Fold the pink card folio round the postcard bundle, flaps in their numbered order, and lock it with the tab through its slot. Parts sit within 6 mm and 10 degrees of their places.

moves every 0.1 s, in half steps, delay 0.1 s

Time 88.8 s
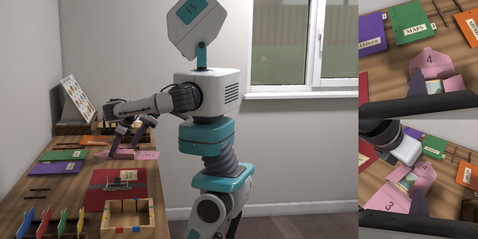C512 R439642749445579473456500590000e545619775 L415649727458590506507497600018e433579649

L497516501506498499512
L498516506504498498500
L499516504504498498512
L499516509
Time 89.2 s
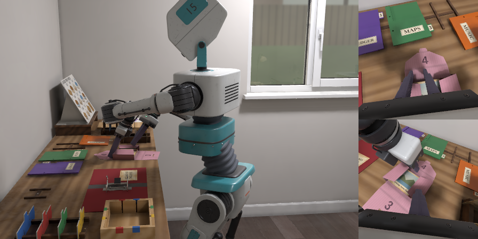C512 R439642749445579473456500590000e545619775 L415649729458590510507492599043e433579648

L498516506501500498512
L499516512
L499516509500500500512
L498516513
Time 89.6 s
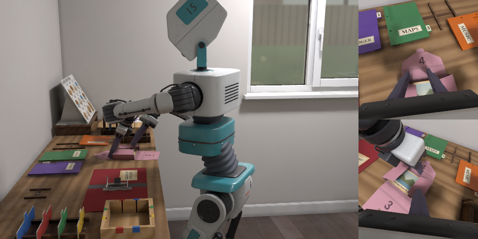C512 R439642749445579473456500590000e545619775 L415649731458590511507492599066e434579651

L499516509501500498511
L498516513
L498516511503498499512
L497514515
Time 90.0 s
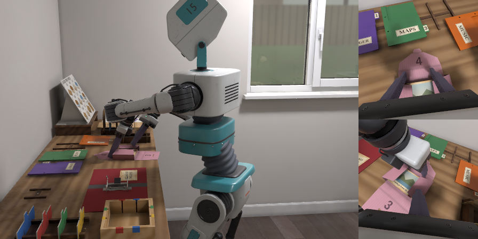C512 R439642749445579473456500590000e545619775 L415649734458590510507493599089e436579654

L498516511
L499516516501502498500
R499502502 L499518519498502499500
R499492502 L499520516496500499500
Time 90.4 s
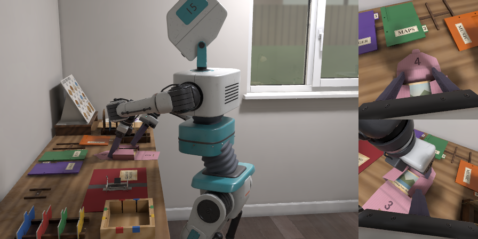C512 R439642749445579473456500590000e545619775 L415649736458591506506496600092e438579658

R502480501500498500500 L501520510494500501500
R517480499501488498500
R535488497504478498500 L501518506501502498500
R551496495505470496500
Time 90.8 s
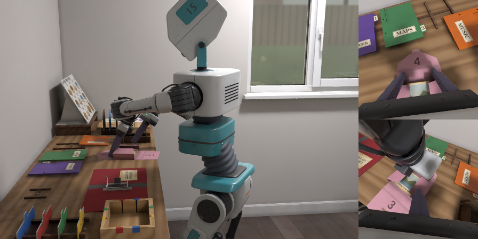C512 R442638749447580471451499587000e546616778 L415650737457590502506500600090e440578661

R559504494506466494500
R561510495507464493500e522486517
R561514495507462493500
R560518497504462493500
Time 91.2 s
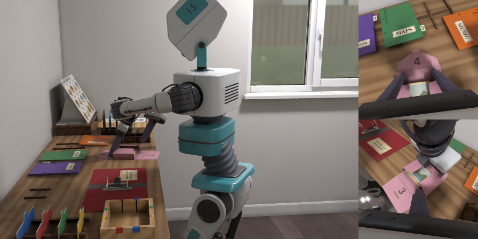C512 R455639747459583463430497571000e552613782 L415650737457590502506500600090e440578661

R560522497504464493500
R557524497507464493500
R557528497507462493500
R554532498507462493500
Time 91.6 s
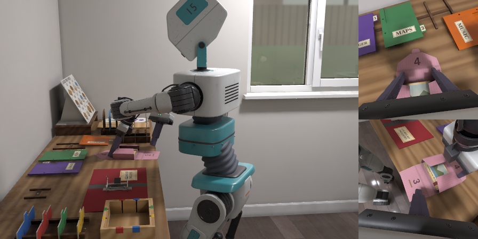C512 R469643746474587458413497549000e557610785 L415650737457590502506500600090e440578661

R552538498506464494500
R540540500504468493500
R529538500504474493500
R514530500502486497500
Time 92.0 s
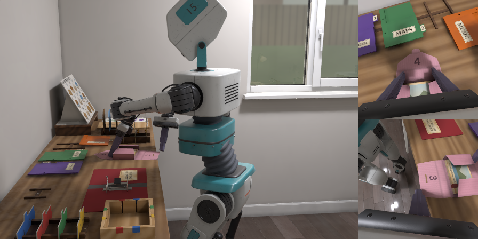C512 R479651746489589457403500525000e559609786 L415650737457590502506500600090e440578661

R506524502
R501514503500500500500e504508493
R499506502
hold
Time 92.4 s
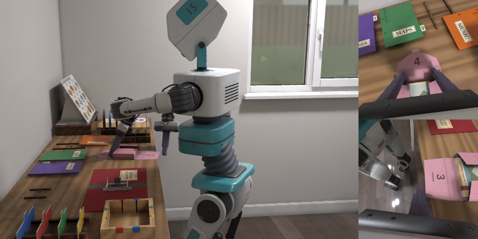C512 R481655746491590457402500521000e559610785 L415650737457590502506500600090e440578661

hold
R488500504
R478500507500498500500
R481498507
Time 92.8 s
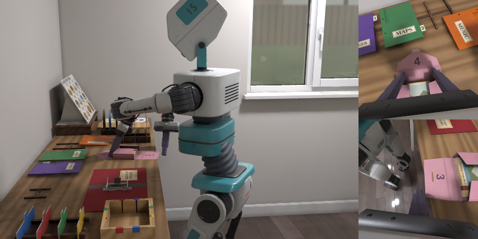C512 R479655746491590457402500520000e557610785 L415650737457590502506500600090e440578661

R489496502
R494490501
R494484501
R492478502
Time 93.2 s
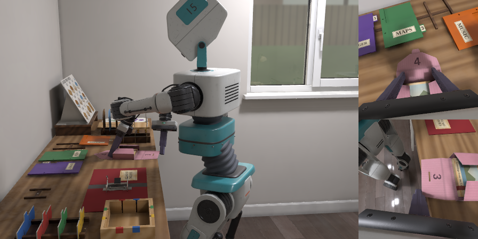C512 R478653747492590457402500520000e555610785 L415650737457590502506500600090e440578661

R489472502
R484466502500498500500
R477464502500496500500
R469464503499496502500e464486507
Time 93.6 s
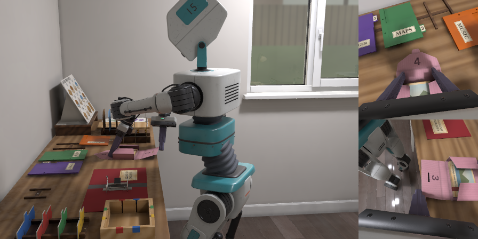C512 R476646747493590457402501518000e550608786 L415650737457590502506500600090e440578661

R465468503496496502500e465478513
R462472503496496502500e462478511
R462480503496496502500e464480507
R465500503496496502500e472482506
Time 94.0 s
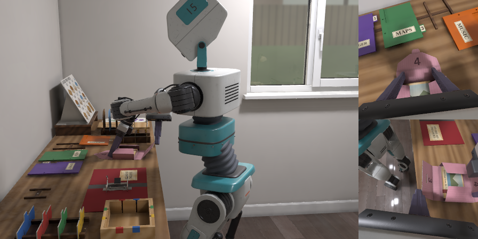C512 R470639747494589455401500514000e542604788 L415650737457590502506500600090e440578661

R469520503496498499500e481494499
R471538504496502499500
R468544505497502501500
R467524502496500502500
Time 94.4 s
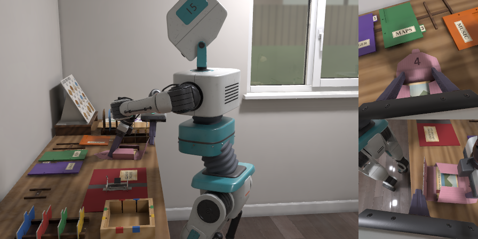C512 R463643748494588452401501513000e538604787 L415650737457590502506500600090e440578661

R469508503498502499500
R465490498496514499500
R465476498497528501500
R462480499497534501500
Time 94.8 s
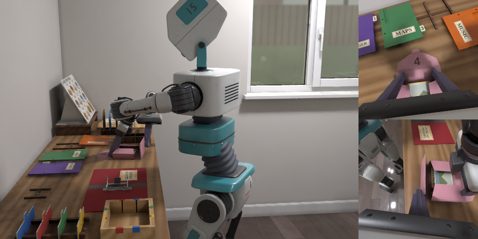C512 R456643748490586450402501520000e535604786 L415650737457590503506500600090e440578661

R457486500496536502500
R457494500496534502500
R461502501496534502500
R470508502496534502500
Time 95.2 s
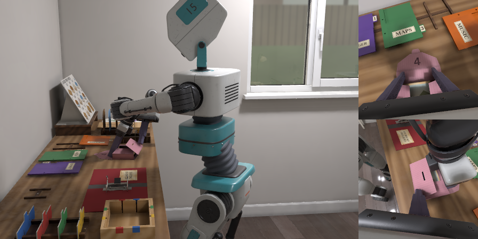C512 R448640748477585453411501545000e535605785 L415650737457590503506500600090e440578661

R479512503498532503500
R489512502499520502500
hold
hold
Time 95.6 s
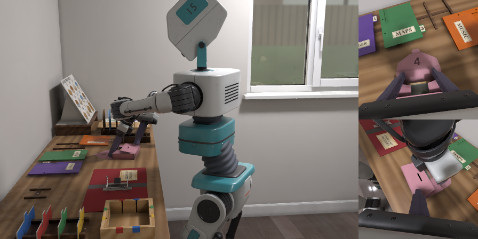C512 R444641748467584457421500561000e538607785 L415650737457590503506500600090e440578661

R499504502
R499502502
R500496500500500500500
R504492501
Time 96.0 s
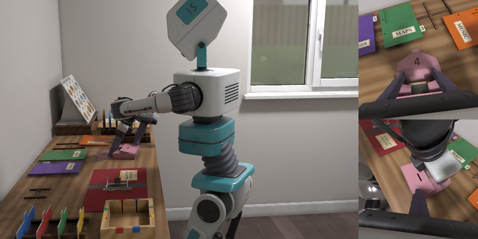C512 R444641748467584457421500561000e538606785 L415650737457590503506500600090e440578661

R510496499
R512504501
R506512502
R502516501
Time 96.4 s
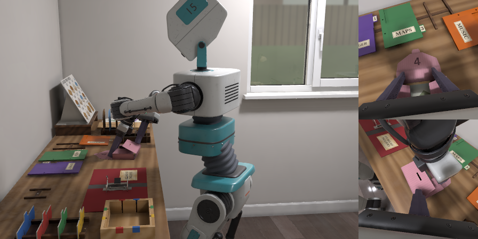C512 R446640748466584457421499561000e540606786 L415650737457590503506500600090e440578661

R499516502
R496516502 L503512502
R492516502 L503502502
R489514502 L499492502501504498500
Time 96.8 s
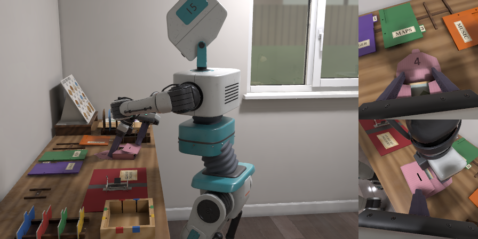C512 R446642748467584457421500561000e540607785 L415650737457590503506500600091e440578661

L488484504502514501500
R494514501 L479482506503526502460
L474486507503532502460
L472490506505536503460
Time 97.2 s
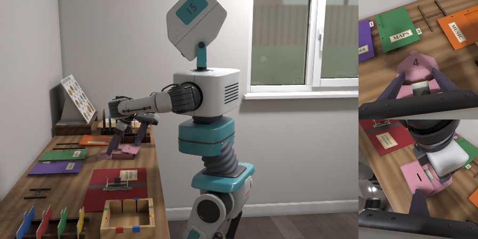C512 R445642748467584457421500561000e539607785 L412646738457590510520499598091e436576656

L472492506505536503500
L472492506504536505460
L474492507504536505460
L473494504505536503460
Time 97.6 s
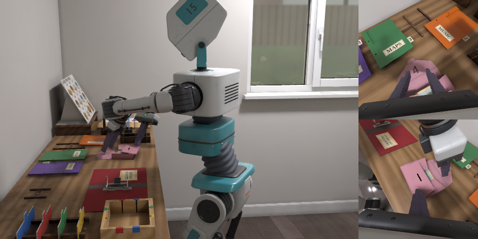C512 R445642748467584457421500561000e539607785 L406644739459588524546497589051e431575647

L473496504505536503460
L473498504505536503466
L475498505505538503500
L475498505505536503500
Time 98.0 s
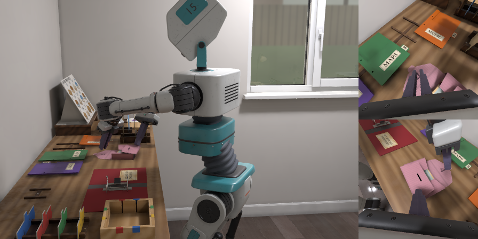C512 R445642748467584457421500561000e539607785 L401643740465586538569496572011e428575639

L475500505505536503500
L474502502504536505500
L474502502504536505500
L476504503505538503500
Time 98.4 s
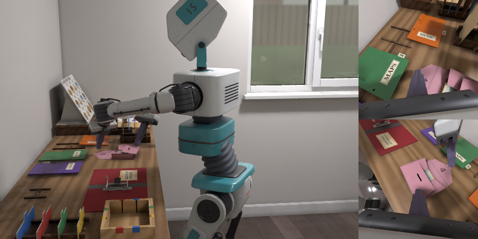C512 R445642748467584457421500561000e539607785 L396643740475583549586496550000e427576634

L477508502505538503500
L480512501504536505500
L481512504506538506500
L483518503504536505500
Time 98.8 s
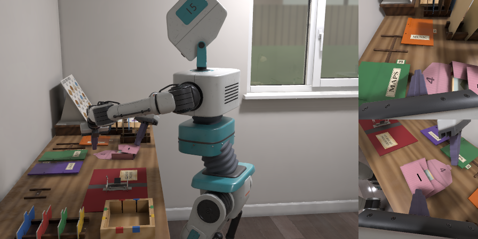C512 R445642748467584457421500561000e539607785 L391644741487581558597498524000e428580634

L486522500504530505500
L490520501502522504500
hold
hold
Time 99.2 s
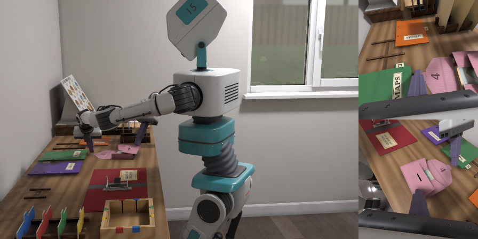C512 R445642748467584457421500561000e539607785 L388648741497579561600500505000e430583637

hold
hold
L497510501500502500500
L497518501
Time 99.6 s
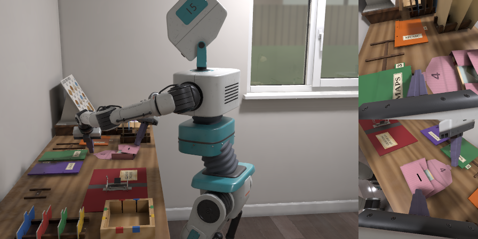C512 R445642748466584457421500561000e539607785 L388648741497579561600500504000e430583637

L500514500
L500506500
L503506499
L506506499
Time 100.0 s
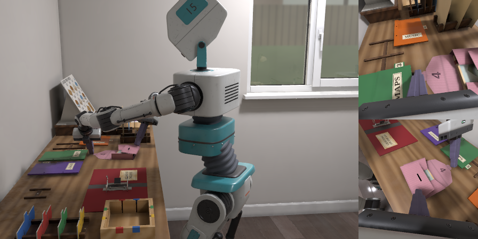C512 R445642748466584457421500561000e539607785 L388649741498579562600500504000e430584637

L510506499
L510504499
L510498499
L507490500
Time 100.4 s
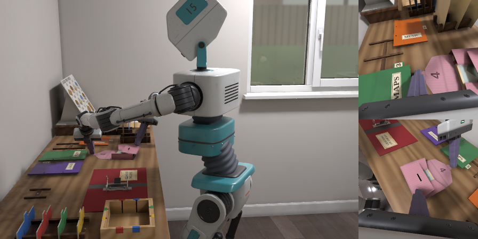C512 R445642748466584457421500561000e539607785 L390649741497579562600500504000e430584636

L507486500
L508488498
L513492499
L514496500
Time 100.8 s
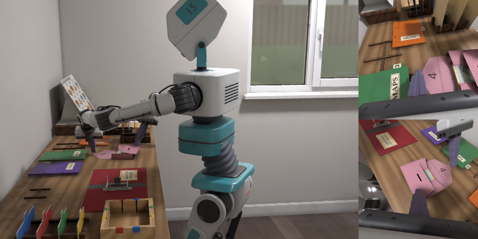C512 R445642748466584457421500561000e539607785 L392646741498579561600500504000e429582634

L514500500
L516502498
L517508499
L514514500
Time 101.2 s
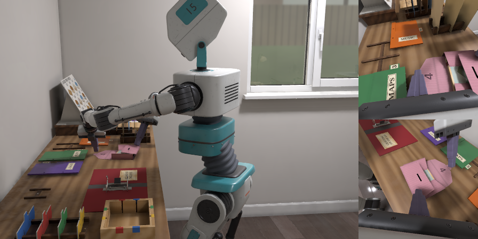C512 R445642748466584457421500561000e539607785 L395646740498579561600500504000e429583631

L507516500
L504514501
L502508501
L499502502
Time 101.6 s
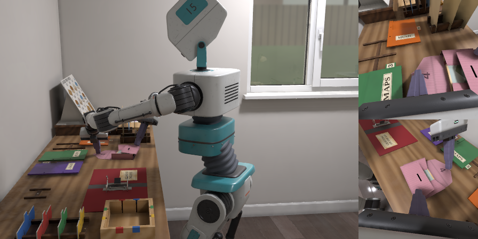C512 R445642748466584457421500561000e539607785 L397649740498579561600500504000e429584631

L494494501
L490486501
L486486503
L483492503
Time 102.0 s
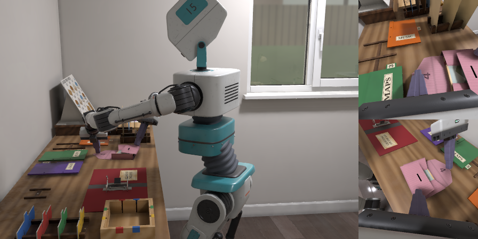C512 R445642748466584457421500561000e539607785 L396647740498579561600500504000e429583632

L482502502
L483510501
L488518499
L493522500
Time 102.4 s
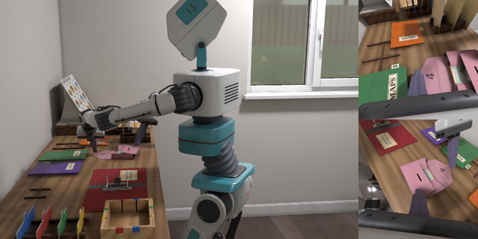C512 R445642748466584457421500561000e539607785 L393648741498579561600500504000e429583634

L496516502
hold
hold
R497504501499500497513
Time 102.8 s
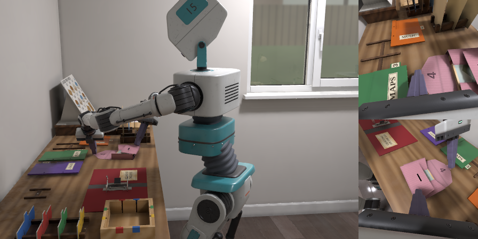C512 R445642748466584457421499561000e539607785 L392649741498579562600500504000e430584635

R497496501
R493494500
R489496498
R491498496
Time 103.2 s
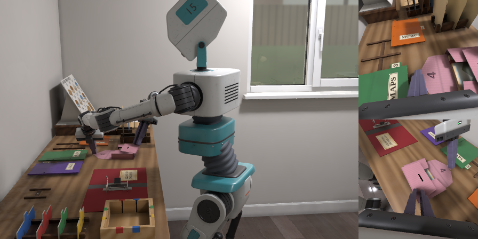C512 R444641748467584457421500561013e537606785 L392649741498579562600500504000e430584635

R492500497
R494502498
R496504499
R497508501
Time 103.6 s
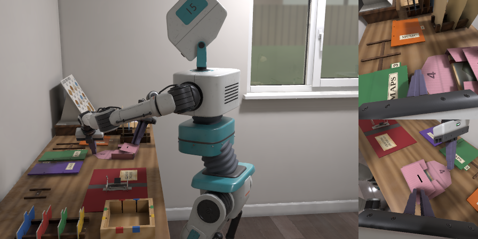C512 R443640747467584457421500561013e536606785 L392649741498579562600500504000e430584635

R498510499
R500514500
R500516500
hold
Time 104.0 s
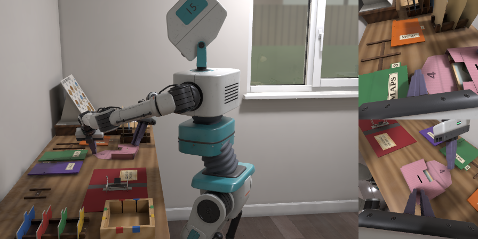C512 R443642747467584457421500561013e537607785 L392649741498579562600500504000e430584635

hold
L500512500
R500512500 L500514500
R496510499e496508492
R493510500
R490510501
